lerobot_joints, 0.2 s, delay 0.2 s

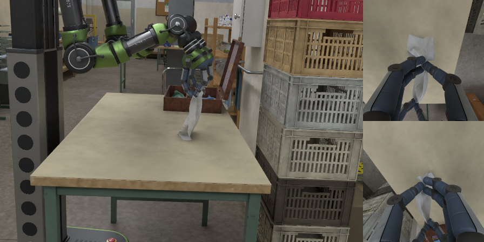R joints -15 2 114 -14 -78 -158, 517 -126 1044, 0 3 -100, -99 15 0, 0, tips 0 -7 147, 12 8 147, -12 5 147. L joints -28 10 104 -18 -78 -154, 533 16 1044, 0 -1 -100, 100 0 0, 0, tips 0 7 146, 12 -5 147, -12 -5 147. Torso joints 784. Base. Camera 593 -1505 1286, -8 97 -25, 99 9 5
{"right_j1.pos": -15.2, "right_j2.pos": 2.2, "right_j3.pos": 113.6, "right_j4.pos": -14.2, "right_j5.pos": -78.3, "right_j6.pos": -157.5, "right_grip.pos": 0, "right_thumb_x.pos": 0.0, "right_thumb_y.pos": -6.8, "right_thumb_z.pos": 146.8, "right_index_x.pos": 11.5, "right_index_y.pos": 7.9, "right_index_z.pos": 147.1, "right_middle_x.pos": -11.5, "right_middle_y.pos": 5.4, "right_middle_z.pos": 147.1, "left_j1.pos": -28.2, "left_j2.pos": 10.0, "left_j3.pos": 103.9, "left_j4.pos": -17.9, "left_j5.pos": -77.7, "left_j6.pos": -153.6, "left_grip.pos": 0, "left_thumb_x.pos": 0.0, "left_thumb_y.pos": 6.7, "left_thumb_z.pos": 145.6, "left_index_x.pos": 11.5, "left_index_y.pos": -4.7, "left_index_z.pos": 146.9, "left_middle_x.pos": -11.5, "left_middle_y.pos": -5.1, "left_middle_z.pos": 146.9, "t1.pos": 784.5, "forward.pos": 0.0, "left.pos": 0.0, "turn_left.pos": 0.0}

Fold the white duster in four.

{"right_j1.pos": -21.7, "right_j2.pos": 2.6, "right_j3.pos": 124.1, "right_j4.pos": -16.7, "right_j5.pos": -89.8, "right_j6.pos": -158.5, "right_grip.pos": 0, "right_thumb_x.pos": 0.0, "right_thumb_y.pos": 10.9, "right_thumb_z.pos": 138.0, "right_index_x.pos": 11.5, "right_index_y.pos": -6.1, "right_index_z.pos": 141.1, "right_middle_x.pos": -11.5, "right_middle_y.pos": -6.3, "right_middle_z.pos": 141.8, "left_j1.pos": -27.8, "left_j2.pos": 6.2, "left_j3.pos": 119.8, "left_j4.pos": -19.0, "left_j5.pos": -90.4, "left_j6.pos": -155.2, "left_grip.pos": 0, "left_thumb_x.pos": 0.0, "left_thumb_y.pos": -8.2, "left_thumb_z.pos": 137.8, "left_index_x.pos": 11.5, "left_index_y.pos": 7.0, "left_index_z.pos": 141.9, "left_middle_x.pos": -11.5, "left_middle_y.pos": 6.9, "left_middle_z.pos": 141.0, "t1.pos": 784.4, "forward.pos": 0.0, "left.pos": 0.1, "turn_left.pos": 0.0}
